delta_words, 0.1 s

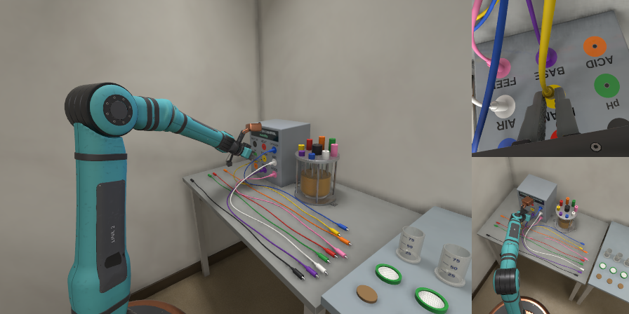R 84 366 1060, 70 56 43, -52 0 85, 12. Base. Camera 1251, -2 31 95, 100 7 0

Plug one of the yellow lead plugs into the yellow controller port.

R right 1 away 1 tipaway 0 close 12 B500500500
